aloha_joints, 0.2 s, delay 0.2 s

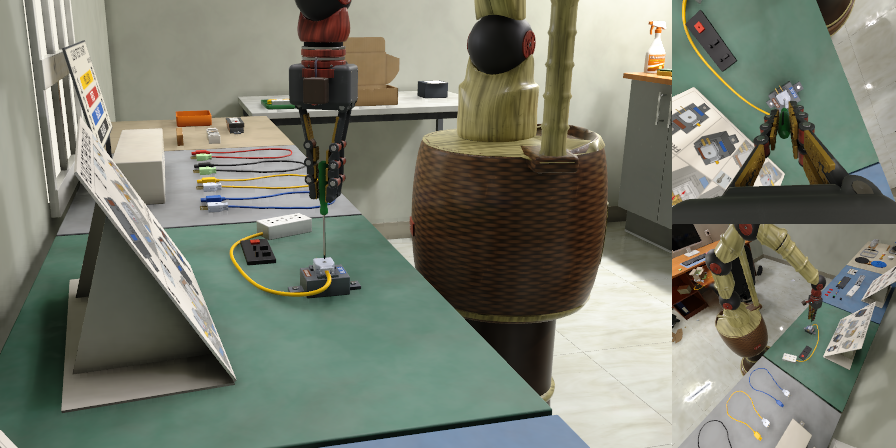R joints -50 9 33 93 0 44 -23, 384 417 165, 1 1 -100, -96 29 -1, 15. Torso joints 241. Base. Camera 377 1470 419, -1 -96 -29, -100 1 -1
[-0.867, 0.163, 0.575, 1.622, -0.002, 0.767, -0.404, 0.12, 0.241, 0.000, 0.000, 0.000]

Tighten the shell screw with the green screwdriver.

[-0.865, 0.167, 0.573, 1.618, -0.003, 0.767, -1.326, 0.05, 0.241, 0.000, 0.000, 0.000]
